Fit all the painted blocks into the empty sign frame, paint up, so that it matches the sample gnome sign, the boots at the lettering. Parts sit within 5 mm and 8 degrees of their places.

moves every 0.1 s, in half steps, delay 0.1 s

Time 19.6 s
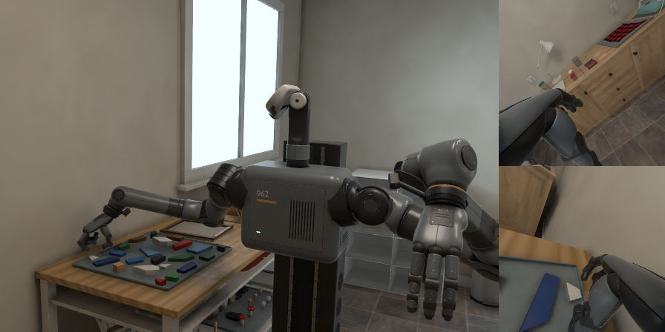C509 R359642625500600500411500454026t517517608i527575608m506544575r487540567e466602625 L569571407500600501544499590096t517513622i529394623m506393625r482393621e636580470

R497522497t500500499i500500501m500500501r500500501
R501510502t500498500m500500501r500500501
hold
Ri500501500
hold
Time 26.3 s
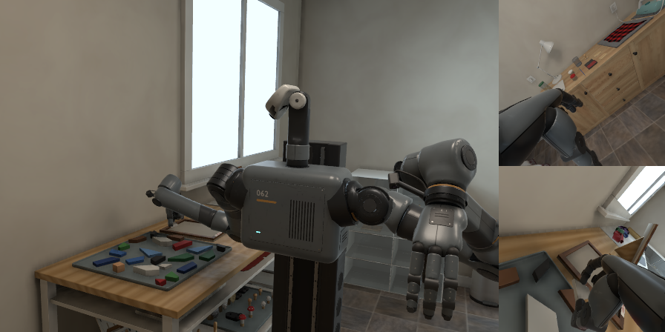C509 R427633687499600499524501597014t517525608i526566609m506544565r487541558e494613617 L569571407500600501544499590096t517513622i529394623m506393625r482393621e636580470

R589518529499570498500
R590518525499570498500e496500499
R587514522499566498500
R580510520499562498500e480506499
R562516514499550498500e459520487
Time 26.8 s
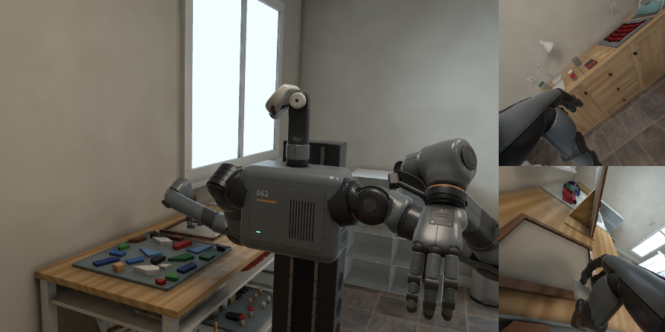C509 R452637694499600500578501562014t517525608i526566609m506544565r487541558e492615616 L569571407500600501545499590096t517513622i529394623m506393625r482393621e636580470

R543528508499536496500e467518486
R522532503499520496500e485508493
R509524501499508498500
R503514501
R500506500
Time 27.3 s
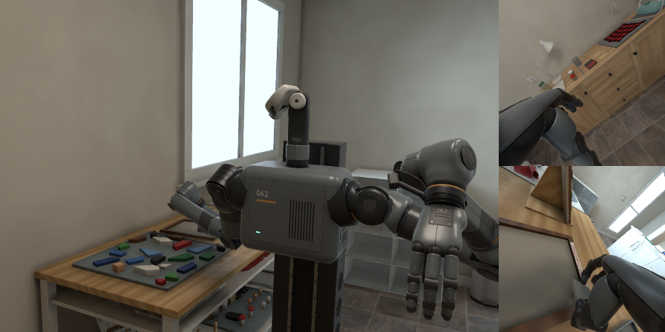C509 R460643696500600500591500542014t517525608i526566609m506544565r487541558e488617614 L569571407500600501544499590096t517513622i529394623m506393625r482393621e636580470

hold
hold
hold
hold
R500500500500496500500
R501498497500492500500
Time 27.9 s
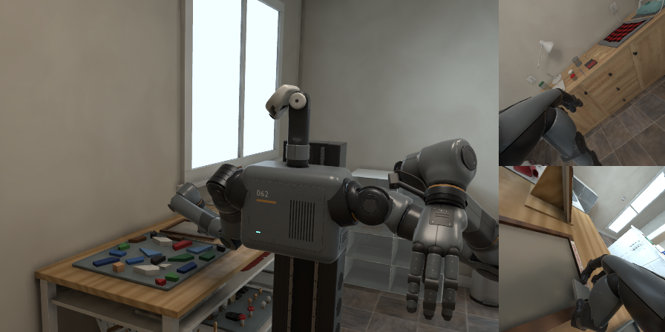C509 R460643696500600500591500542014t517525608i526566609m506544565r487541558e488617614 L569571407500600501544499590096t517513622i529394623m506393625r482393621e636580470

R501498497500488500500
R499498498501486502500
R500500500501490502500
R502504499500496500500
R500506500
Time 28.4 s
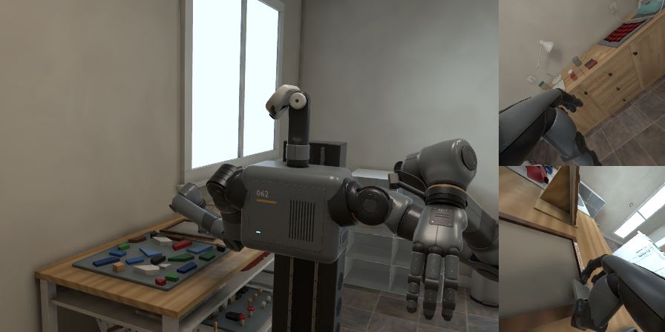C509 R460643696499600500586501551014t517525608i526566609m506544565r487541558e491618612 L569571407500600501544499590096t517513622i529394623m506393625r482393621e636580470

R498508501
R500508500
R500506500
R500506500
R499504498
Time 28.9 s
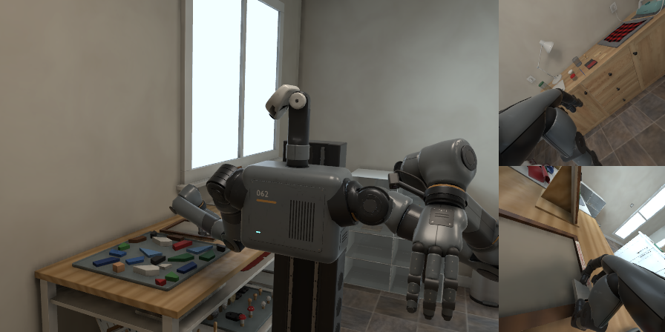C509 R460645696500600500586500551014t517525608i526566609m506544565r487541558e491619612 L569571407500600501544499590096t517513622i529394623m506393625r482393621e636580470

R502502495
R504502492
R504502492
hold
hold
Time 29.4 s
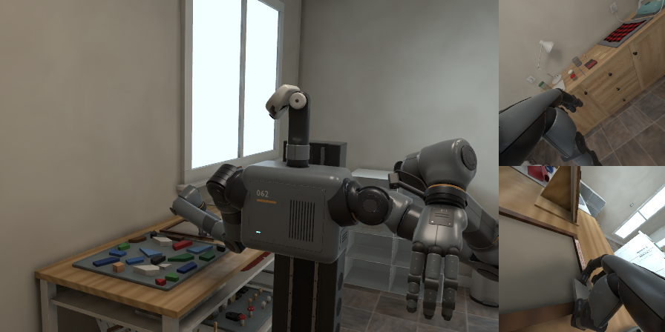C509 R461646694499600500586500551014t518525608i526567609m506544565r487541558e492619611 L569571407500600501545499590096t517513622i529394623m506393625r482393621e636580470

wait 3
Ri500498499
Rt499500500i500499500
Rt500499500i500501500
Rt500498500i500502500
Rt500496501i500503500
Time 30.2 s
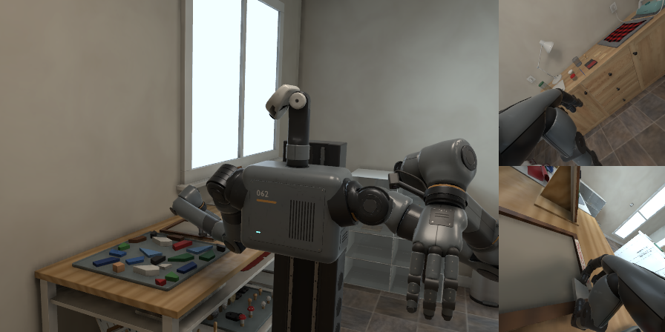C509 R461646694500600500586500551014t517525607i526567609m506544565r487541558e492619611 L569571407500600501544499590096t517513622i529394623m506393625r482393621e636580470

Rt500497500
hold
Rt500498500
Rt500499500
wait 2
R500490500t500500501
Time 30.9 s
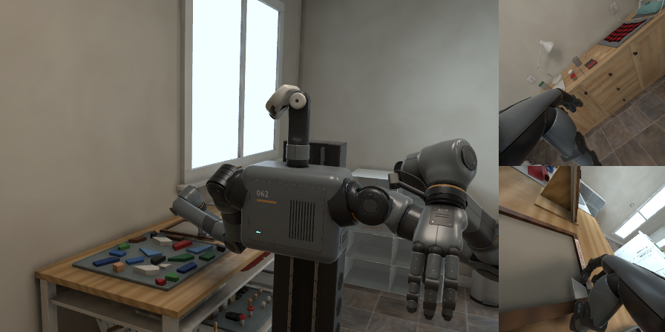C509 R461646694500600500586500551019t517521607i526570609m506544565r487541558e492619611 L569571407500600501544499590096t517513622i529394623m506393625r482393621e636580470

R500478500
R500464500t500501500i500501500m500500504r500499503
R500456500m500500506r500499506
R501464502m500500506e487498505
R501480502m500500505r500500505e477506496
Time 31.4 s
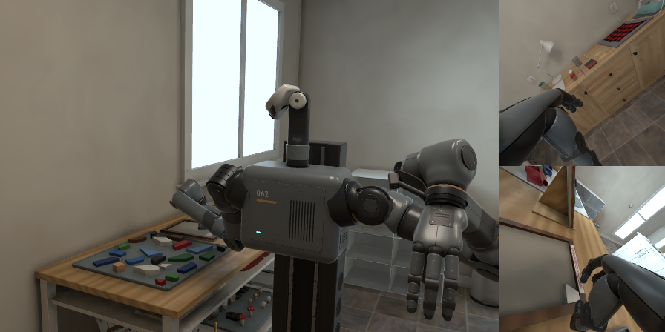C509 R461637694499600500586500551018t518522607i526571609m506544571r487540563e490618613 L569571407500600501544499590096t517513622i529394623m506393625r482393621e636580470

R500492500499500498500m500500504r500500503e483506494
hold
Rr500500501
Rr500500501
hold
